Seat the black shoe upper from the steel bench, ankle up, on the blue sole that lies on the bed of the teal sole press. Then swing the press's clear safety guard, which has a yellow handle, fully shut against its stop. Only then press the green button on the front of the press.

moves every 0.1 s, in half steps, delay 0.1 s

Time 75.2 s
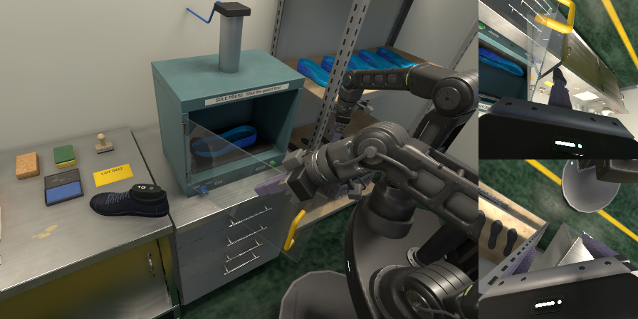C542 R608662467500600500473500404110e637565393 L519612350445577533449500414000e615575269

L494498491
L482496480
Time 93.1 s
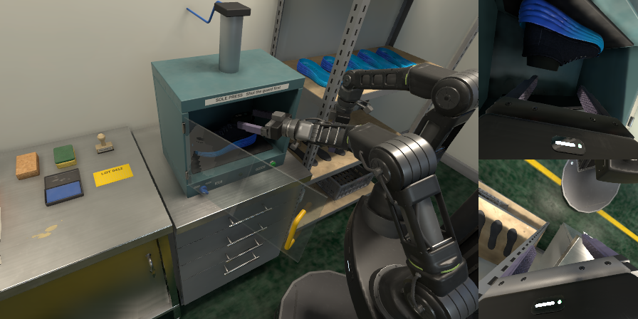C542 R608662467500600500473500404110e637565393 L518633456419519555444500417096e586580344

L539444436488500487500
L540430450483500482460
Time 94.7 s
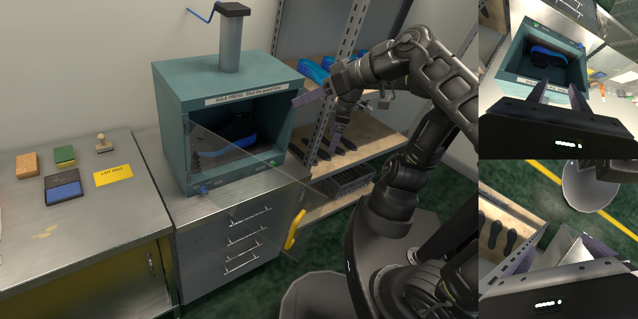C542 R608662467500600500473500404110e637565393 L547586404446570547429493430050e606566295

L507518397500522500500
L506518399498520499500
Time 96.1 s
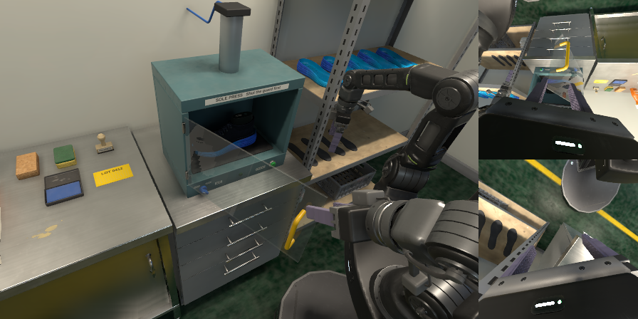C542 R608662467500600500473500404110e637565393 L548607332481571568402494479050e631590252

L474582497492518492500
L479564497493514496500e463488508
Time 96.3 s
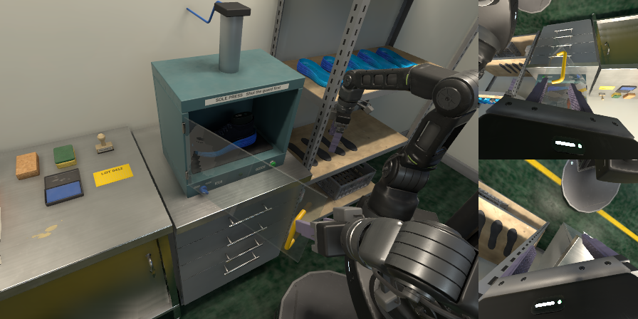C542 R608662467500600500473500404110e637565393 L545617331490574567401498487050e627588253

L487542497495508497500
L494522500498504499500
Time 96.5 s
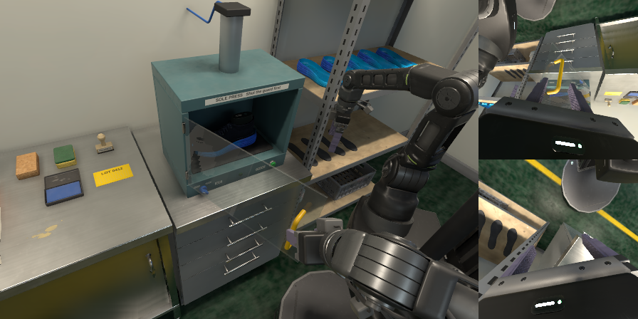C542 R608662467500600500473500404110e637565393 L543625331495576565400500493050e622587254

hold
hold
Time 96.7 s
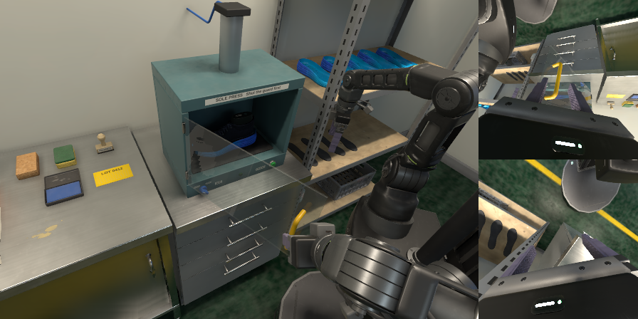C542 R608662467500600500473500404110e637565393 L542628331497576565400500495050e621586254

L502498499
hold
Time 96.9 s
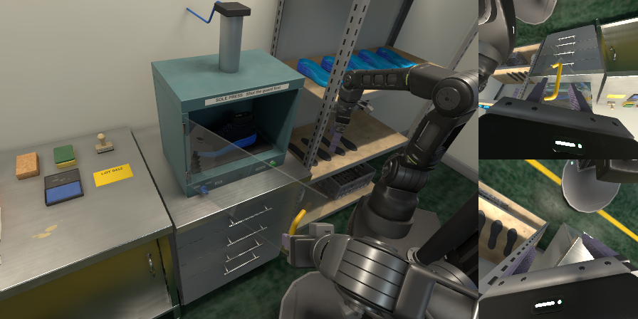C542 R608662467500600500473500404110e637565393 L542628331497576565400500495050e621586254

hold
hold
L499502502
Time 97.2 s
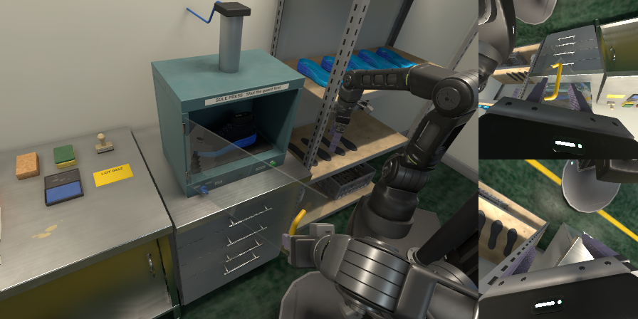C542 R608662467500600500473500404110e637565393 L542628331497576565400500495050e621586254

hold
hold
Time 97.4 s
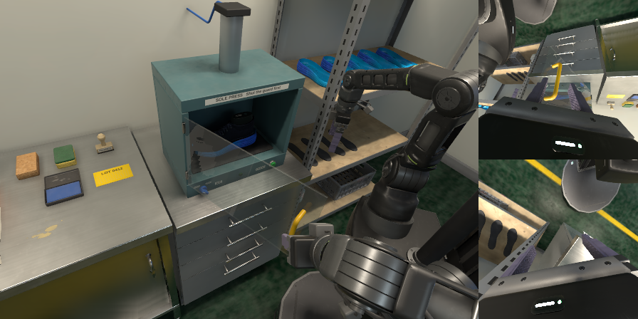C542 R608662467500600500473500404110e637565393 L541628331497576565400500495050e621586255

hold
L501510510
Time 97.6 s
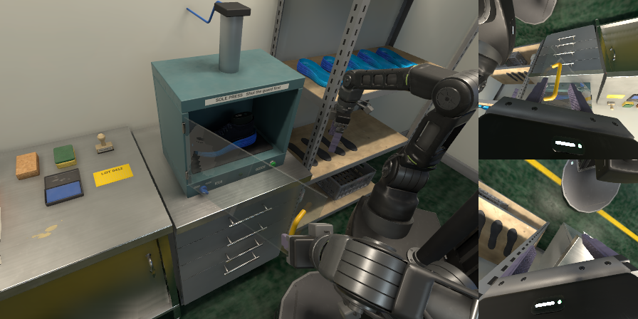C542 R608662467500600500473500404110e637565393 L541628331497576565400500495050e621586255

L500524523
L499540535
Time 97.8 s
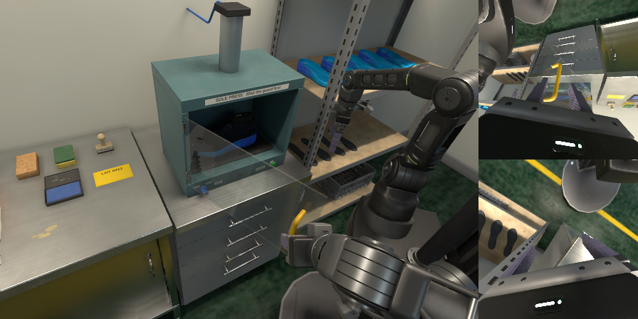C542 R608662467500600500473500404110e637565393 L541630332497576565400500495050e620586255

L499548542
L500542537
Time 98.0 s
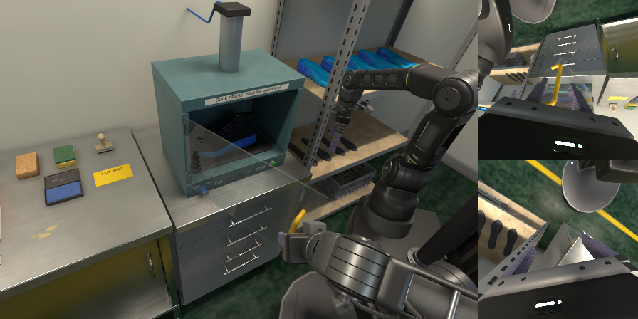C542 R608662467500600500473500404110e637565393 L541635337497576564400500495050e619585256

L501530527
L501516512
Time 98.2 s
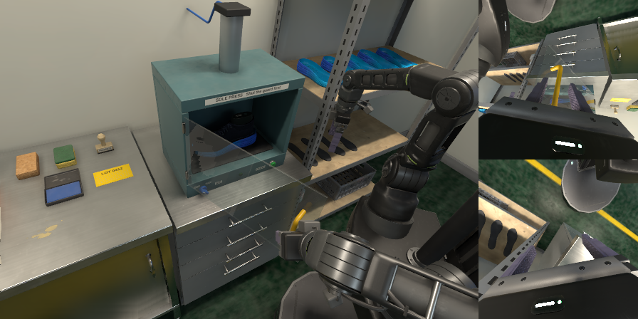C542 R608662467500600500473500404110e637565393 L541639340497576564400500495050e618584257

L501504504
hold
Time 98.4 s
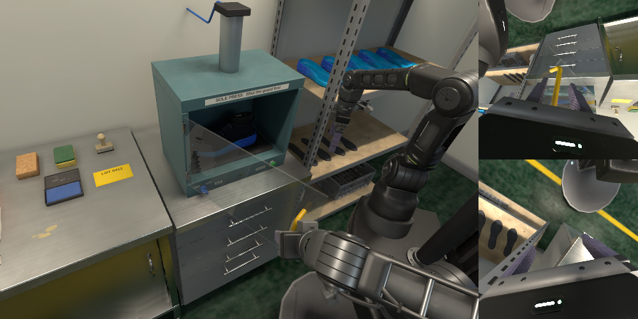C542 R608662467500600500473500404110e637565393 L541640341497576564400500495050e617583258

L500498500500500500460
hold
hold
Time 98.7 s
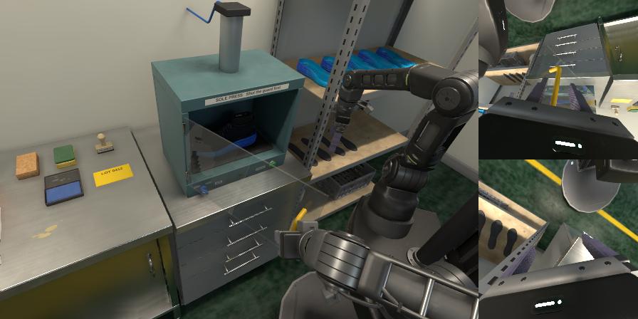C542 R608662467500600500473500404110e637565393 L541640341497576565400500495050e617583258

hold
hold
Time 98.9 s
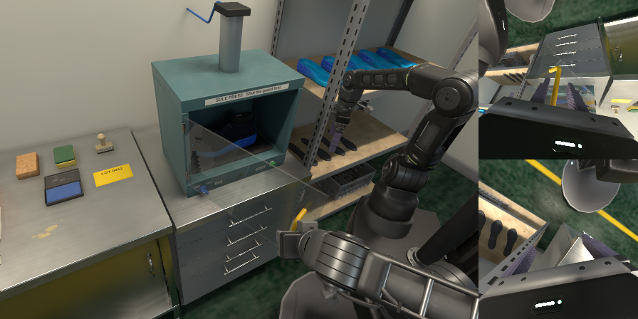C542 R608662467500600500473500404110e637565393 L541640341497576565400500495036e617583258

hold
hold
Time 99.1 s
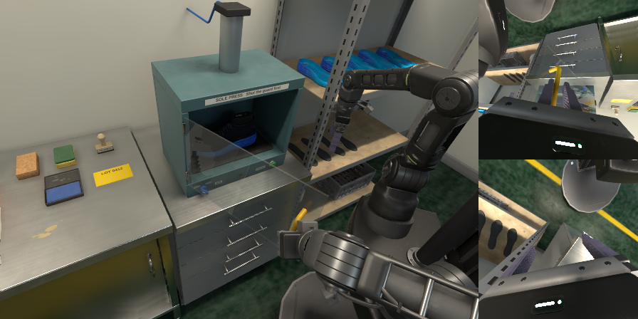C542 R608662467500600500473500404110e637565393 L541640341497576564400501495018e617583258

L501500502498500501497
hold
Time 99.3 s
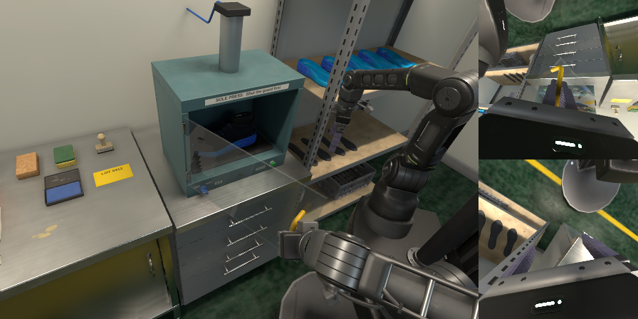C542 R608662467500600500473500404110e637565393 L541640341497576565400500495012e617583258

hold
hold
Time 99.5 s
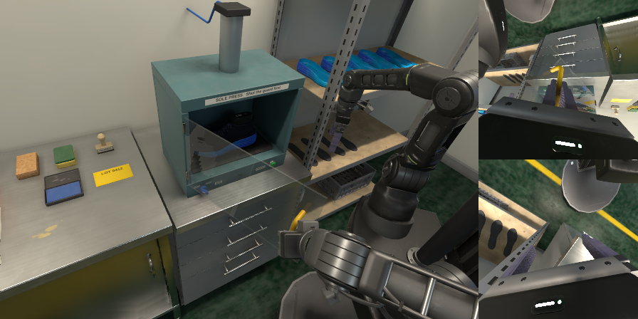C542 R608662467500600500473500404110e637565393 L541640341497577564400500495012e617583258

hold
L503500503
L509500510498500499500
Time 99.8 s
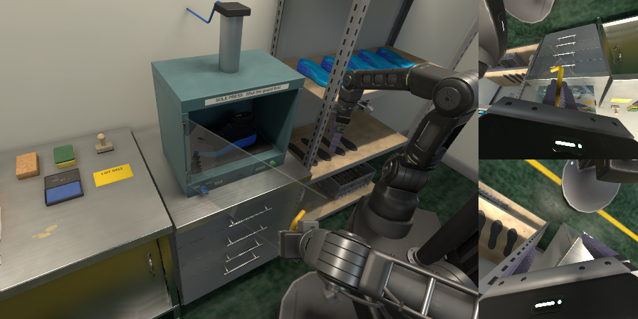C542 R608662467500600500473500404110e637565393 L541640341497577564400499495012e617583258

L518500520496502499500
L533500539489504499500
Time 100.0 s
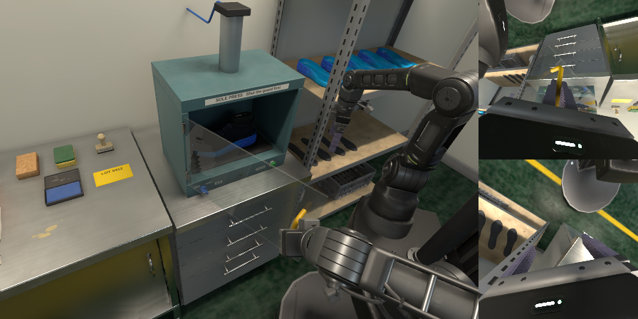C542 R608662467500600500473500404110e637565393 L542640342497577563400499496012e617583258

L547500558485506498500
L554500577485504498500
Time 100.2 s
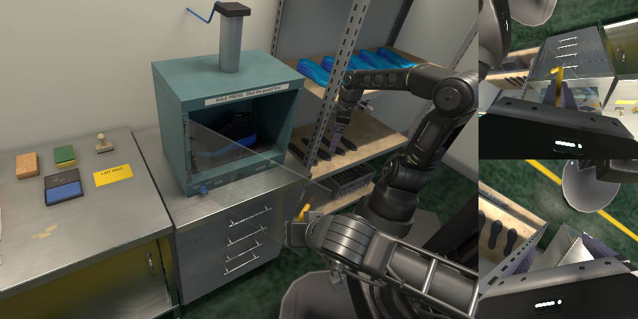C542 R608662467500600500473500404110e637565393 L546640347498580560400499497012e617582259

L557500588485502498500
L555500595489500499500
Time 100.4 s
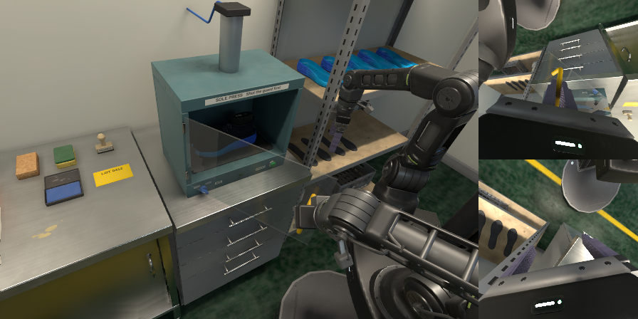C542 R608662467500600500473500404110e637565393 L551641353499583556400500499012e617580262

L549500599493498498500
L542500601496496499500
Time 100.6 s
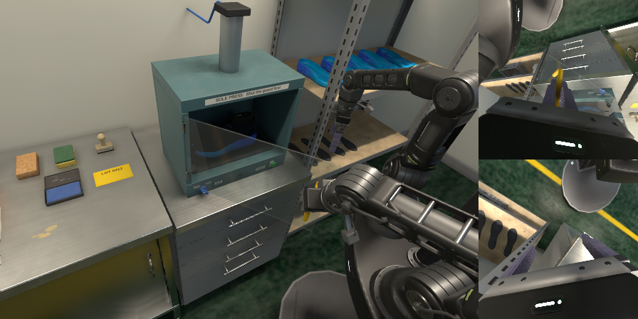C542 R608662467500600500473500404110e637565393 L559641366499586552400500499012e615577266

L536500604498494501500
L531500606500492500500
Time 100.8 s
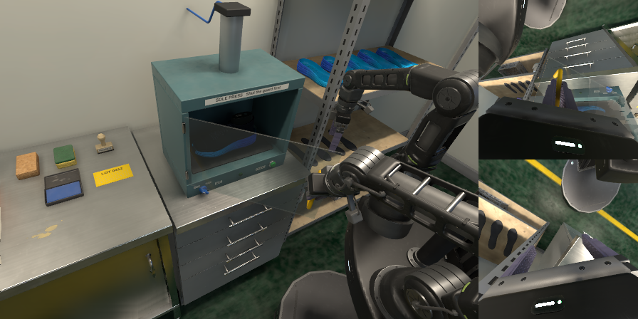C542 R608662467500600500473500404110e637565393 L563641377498587550400500496012e612573272

L525500609500490500500
L517500609500490500500
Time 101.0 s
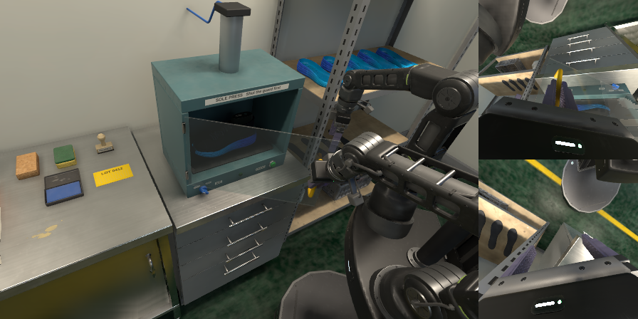C542 R608662467500600500473500404110e637565393 L567641389496587550400500493012e610570279

L511498611502492499500
L505498611502492499500
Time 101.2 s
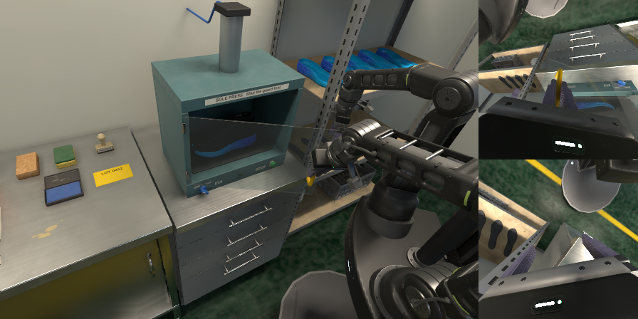C542 R608662467500600500473500404110e637565393 L569641400495587549401500489012e607567289

L499498610502490499500
L490498610502490499500e491496606
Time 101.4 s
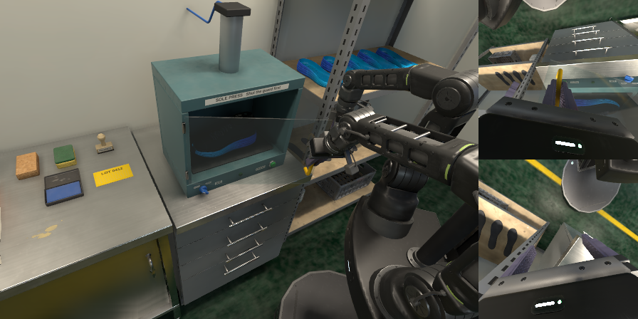C542 R608662467500600500473500404110e637565393 L569641413493587549401500486012e605565300

L486498609502492499500
L479498607502492501500
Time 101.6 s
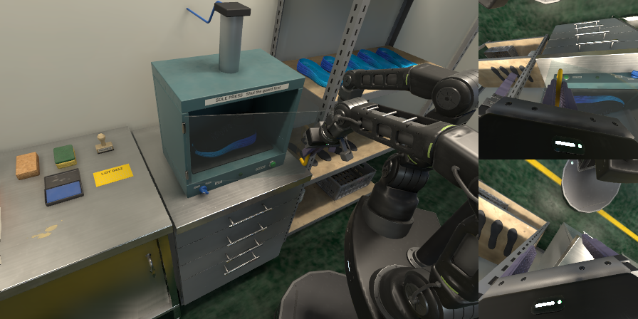C542 R608662467500600500473500404110e637565393 L568641425491587548402500482012e604565311

L475498600502492501500
L474498588502492501500
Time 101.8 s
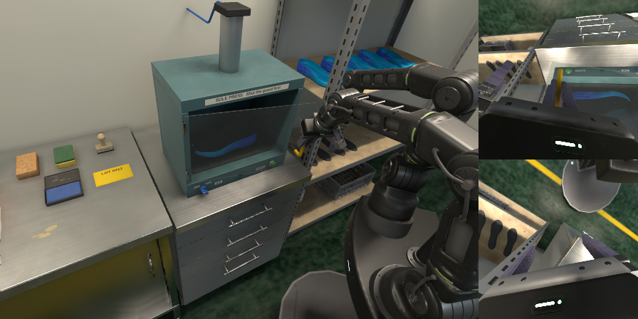C542 R608662467500600500473500404110e636565393 L566641436490587548402500479012e603566323

L476498573502494501500
L481498553502496501500
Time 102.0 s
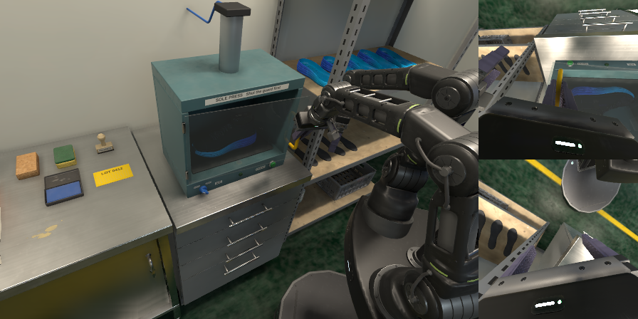C542 R608662467500600500473500404110e636565393 L563641445488587548403500476012e602569333

L487498535
L493498521
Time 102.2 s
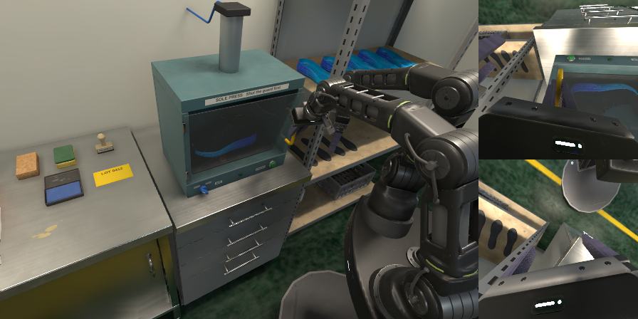C542 R608662467500600500473500404110e636565393 L561641451487587548403500474012e601572339

L498498509500500500500
hold
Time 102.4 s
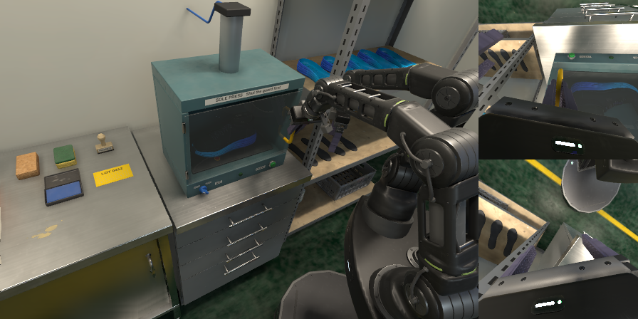C542 R608662467500600500473500404110e636565393 L560641452487587548403500474012e600573341

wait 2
L500498506501500502522
hold
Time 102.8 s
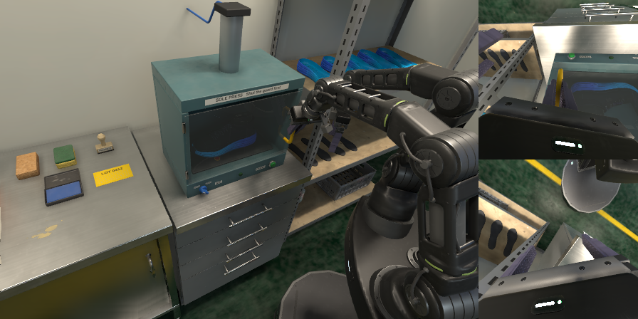C542 R608662467500600500473500404110e637565393 L560641452487587548403500474012e600573341

hold
hold
L500498506
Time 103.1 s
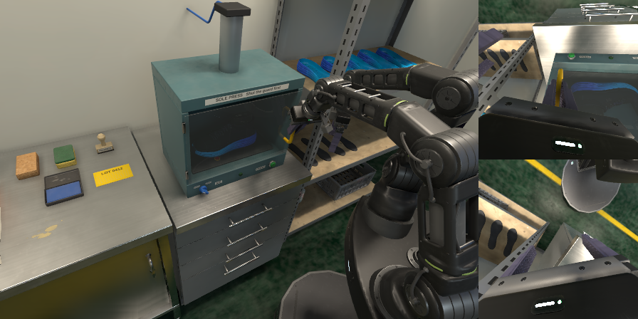C542 R608662467500600500473500404110e637565393 L560641452487587548403500474012e600573342

L499500498500500500500
hold
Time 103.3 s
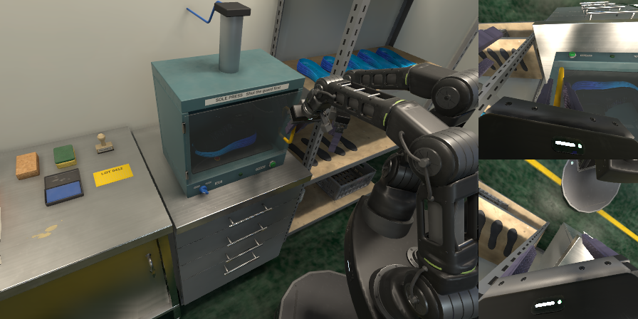C542 R608662468500600500473500404110e637565393 L560641454487587548403500474031e600573342

L501498496
R501498498 L502498493
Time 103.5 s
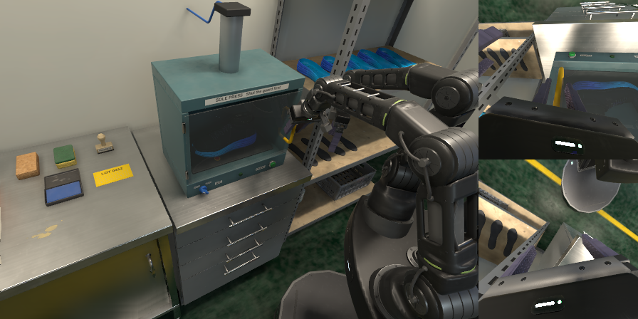C542 R608662467500600500473500404110e637565393 L560641453487587548403500474034e600573342

L504498484
L506498469
